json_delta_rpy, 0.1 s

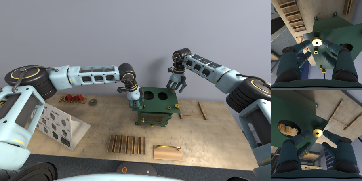R 548 -225 304, -23 -11 -97, 42 -91 0, 31, tips 18 -24 131, 19 24 131, -19 23 131, -19 -23 131. L 437 7 305, -4 -25 -97, 98 -20 1, 31, tips 19 23 131, 19 -24 132, -19 -23 131, -19 23 131. Base. Camera 132 5 786, 64 4 -77, 6 -100 0

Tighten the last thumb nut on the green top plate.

{"right": {"position": {"x": 2.7, "y": -2.5, "z": -0.5}, "rotation": {"roll": 0.1, "pitch": 0.0, "yaw": 11.8}}, "left": {"position": {"x": 3.6, "y": 1.0, "z": 0.0}, "rotation": {"roll": -0.2, "pitch": -0.3, "yaw": 11.6}}}
